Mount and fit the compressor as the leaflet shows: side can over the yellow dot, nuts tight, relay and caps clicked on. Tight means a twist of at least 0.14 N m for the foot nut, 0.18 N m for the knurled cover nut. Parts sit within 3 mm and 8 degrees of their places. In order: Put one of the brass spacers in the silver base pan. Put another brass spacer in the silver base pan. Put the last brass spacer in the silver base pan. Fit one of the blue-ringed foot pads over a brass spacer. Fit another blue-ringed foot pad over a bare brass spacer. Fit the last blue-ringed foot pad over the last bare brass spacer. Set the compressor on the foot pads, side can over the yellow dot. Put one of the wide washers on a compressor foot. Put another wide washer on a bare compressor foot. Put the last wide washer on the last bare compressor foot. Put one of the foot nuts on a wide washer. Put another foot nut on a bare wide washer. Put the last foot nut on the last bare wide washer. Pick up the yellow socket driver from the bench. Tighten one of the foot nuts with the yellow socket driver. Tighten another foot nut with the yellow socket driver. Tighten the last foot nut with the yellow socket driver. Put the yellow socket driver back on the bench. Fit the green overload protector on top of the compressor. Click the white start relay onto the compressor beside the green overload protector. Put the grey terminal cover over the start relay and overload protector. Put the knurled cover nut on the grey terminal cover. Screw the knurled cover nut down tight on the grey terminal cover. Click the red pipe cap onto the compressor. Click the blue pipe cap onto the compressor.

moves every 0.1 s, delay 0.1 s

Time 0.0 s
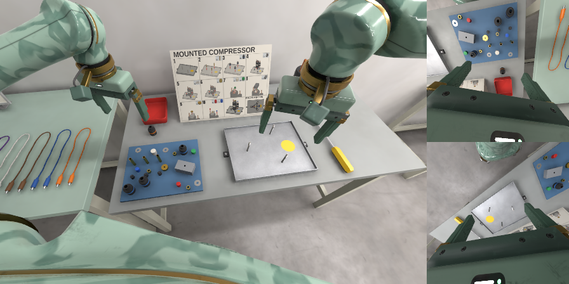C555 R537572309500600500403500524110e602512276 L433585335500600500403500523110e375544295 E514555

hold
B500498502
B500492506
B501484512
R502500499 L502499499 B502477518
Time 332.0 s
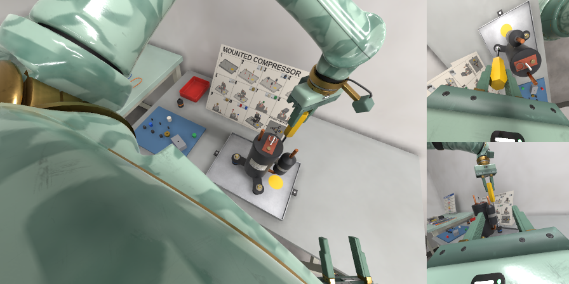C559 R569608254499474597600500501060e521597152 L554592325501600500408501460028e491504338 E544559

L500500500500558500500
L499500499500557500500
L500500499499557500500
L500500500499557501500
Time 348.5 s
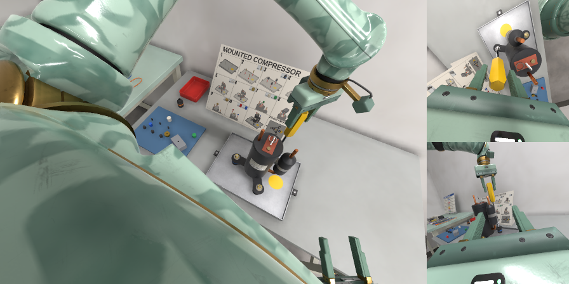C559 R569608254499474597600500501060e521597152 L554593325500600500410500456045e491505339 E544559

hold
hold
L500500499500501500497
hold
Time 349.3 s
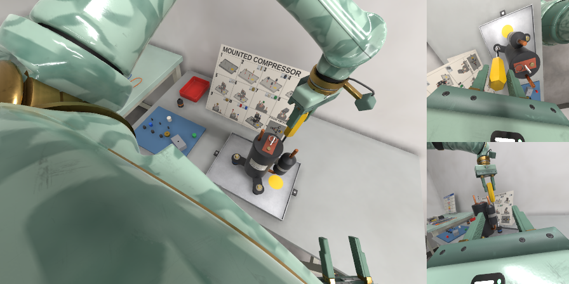C559 R569608254499474597600500501060e521597152 L554593325500600500412500452039e491504338 E544559

L500499500501500500497
hold
L500499499500500500497
hold
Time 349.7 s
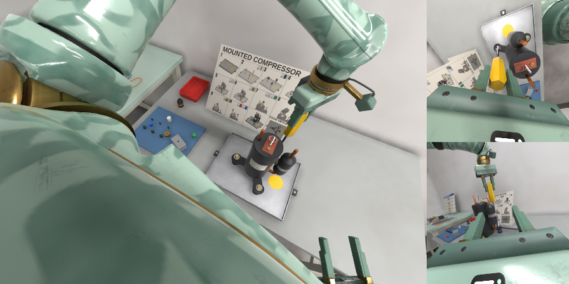C559 R569608254499474597600500501060e521597152 L554593325500600501412500452030e491503338 E544559

L499500500500500500497
hold
L499500500500500500497
hold
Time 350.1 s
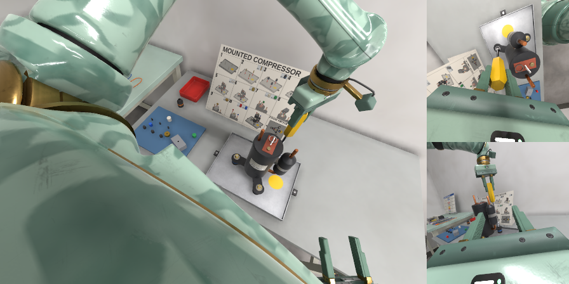C559 R569608254499474597600500501060e521597152 L554592325500600500412500452029e491503338 E544559

hold
L500500500500500500497
L500500500500504500500
L500500500500523500500
L500500500500544501497
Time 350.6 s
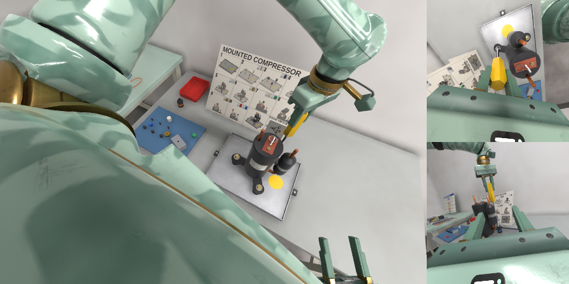C559 R569608254499474597600500501060e521597152 L554592325500600500411500454028e491504338 E544559

L500500500500556501500
L500500499499558500500
L499500499499558500500e495518509
L499500499499557500500
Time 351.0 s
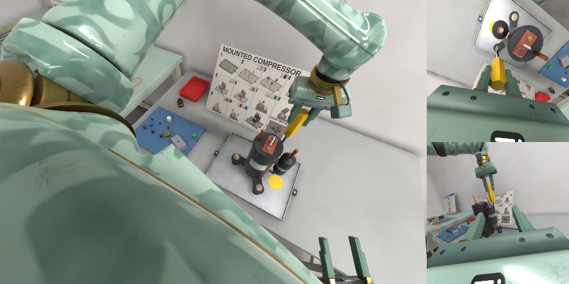C559 R569608254499474597600500501060e521597152 L554592325500600500406500534028e489511342 E544559

L500500500499557500500
L500500500500558500500
L500500499500558500500
L500500499500557500500
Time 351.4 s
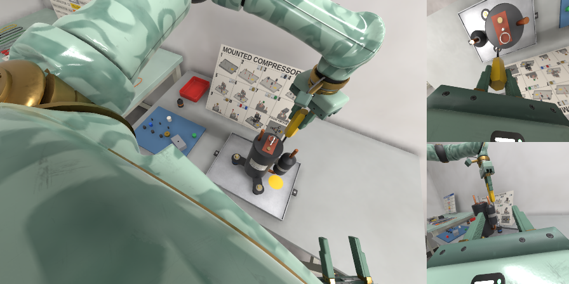C559 R569608254499474597600500501060e521597152 L554593325500600501463499593028e487518345 E544559

L501500500499557500500
L500500500499557500500
L500500499499557500500
L500500499500558500500
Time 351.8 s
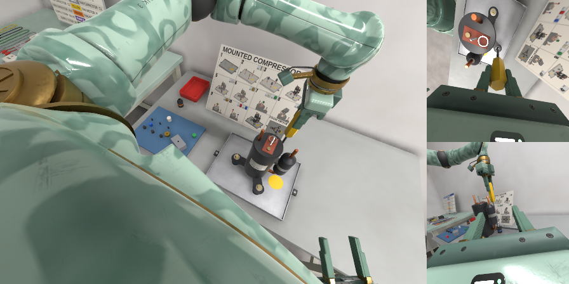C559 R569608254499474597600500501060e521597152 L554593325500600500543500590028e486525347 E544559

L500500499500558500500
L500500499500557500500
L500500499500557500500
L500500500499558500500
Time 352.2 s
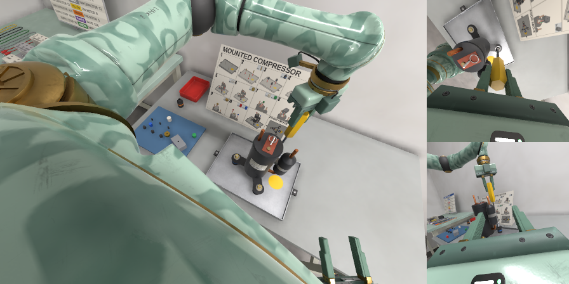C559 R569608254499474597600500501060e521597152 L554593325500600501596500528028e485532347 E544559

L500500500499558500500
L500499499500557500500
L500499499500557500500
L501499499500558500500
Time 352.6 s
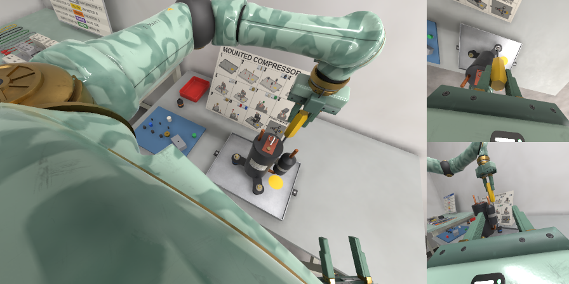C559 R569608254499474597600500501060e521597152 L554593325500600500585501448028e485539347 E544559

L500499499500558500500
L500499499500558500500
L500499500499557500500
L500499500499557500500
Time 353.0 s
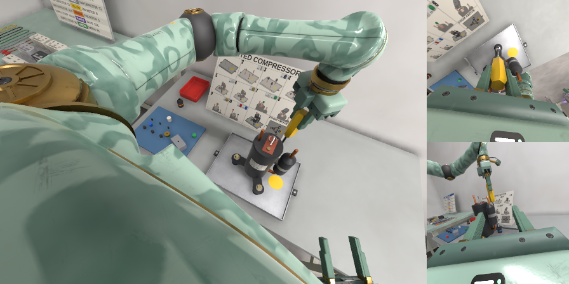C559 R569608254499474597600500501060e521597152 L554593324499600501518501402028e486545346 E544559

L500499500499557500500
L500499499500558500500
L500500499500558500500
L500500499499554500500
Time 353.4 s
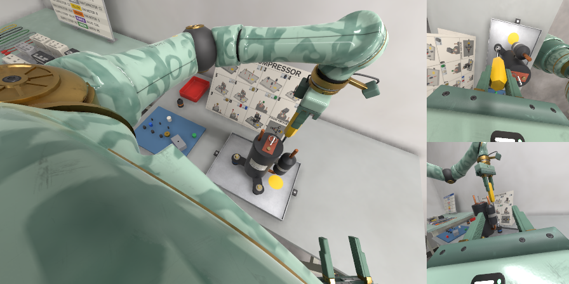C559 R569608254499474597600500501060e521597152 L554593325499600501439500421028e486552344 E544559

L500500500499534500500
L500500500500513499500
L500499499500502499500
hold
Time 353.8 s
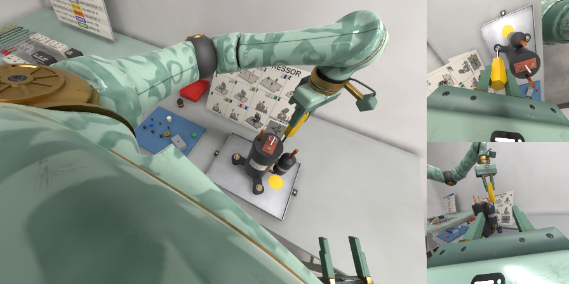C559 R569608254499474597600500501060e521597152 L554593325500600500412500452028e487556343 E544559

L500499500500500500517
hold
hold
L500500499
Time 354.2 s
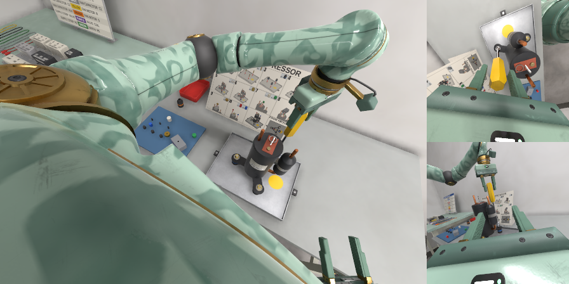C559 R569608254499474597600500501060e521597152 L554592325499600500412500452045e487555343 E544559

L500500499500496499500
L500500500500478499500
L499500500500458500500e498491504
L500500500500448500500
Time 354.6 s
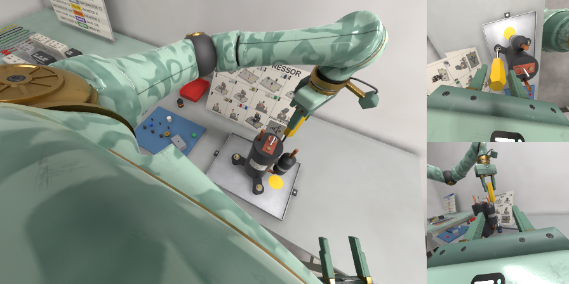C559 R569608254499474597600500501060e521597152 L554593325500600500424500435045e486555343 E544559

L500500500500446500500
L500499500500446499500
L499499500500446499500
L499499500499447499500
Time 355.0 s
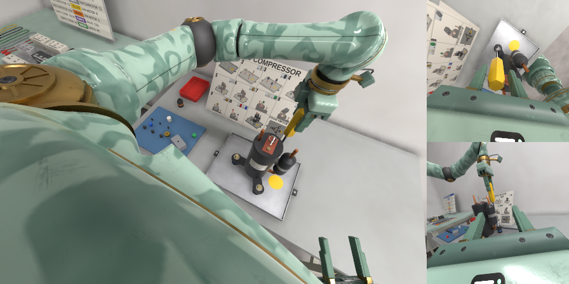C559 R569608254499474597600500501060e521597152 L554593324500600501492501400045e486549345 E544559

L499499500499446500500
L500500500500446500500
L500500500500446500500
L500499500500446500500
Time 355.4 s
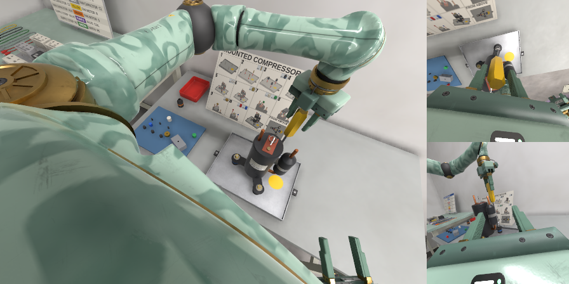C559 R569608254499474597600500501060e521597152 L554593325500600500565500424045e485542347 E544559

L500499500500446500500e500488501
L500499499500447500500
L499500499500447500500
L499499500500446500500
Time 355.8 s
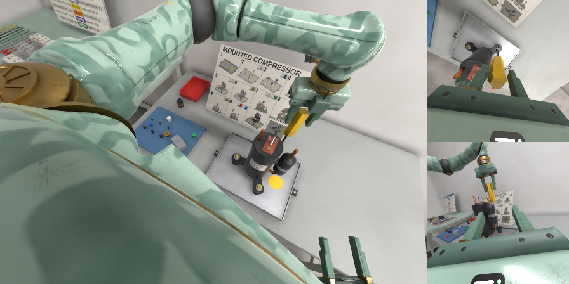C559 R569608254499474597600500501060e521597152 L554593325500600500600500492045e485536347 E544559

L499499500500446500500
L500499500500446500500
L500500500500446500500
L500500500500446500500
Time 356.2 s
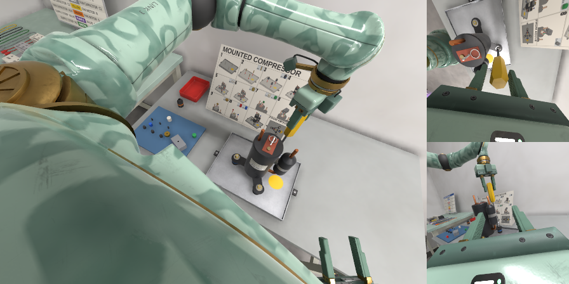C559 R569608254499474597600500501060e521597152 L554593325500600500576500565045e486530347 E544559

L500499500500446500500
L499499500500446500500
L499499500500447500500
L499500499500447499500
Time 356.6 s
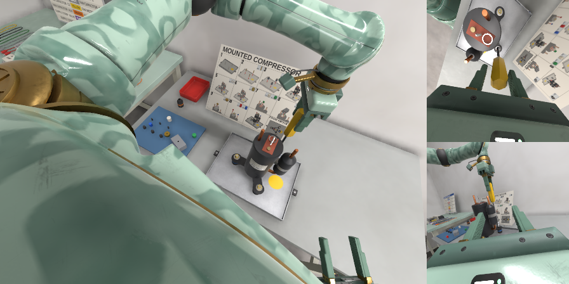C559 R569608254499474597600500501060e521597152 L554593325500600500517500599045e486523346 E544559

L500500499500446499500
L500500500500446500500
L500499500500446500500
L500499500500446500500
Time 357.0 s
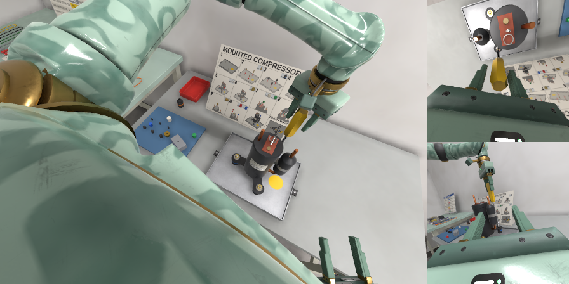C559 R569608254499474597600500501060e521597152 L554593324500600500443500582045e487516345 E544559

L499499500500446500500
L499499500500446500500
L499499500500446500500
L500500500500446500500
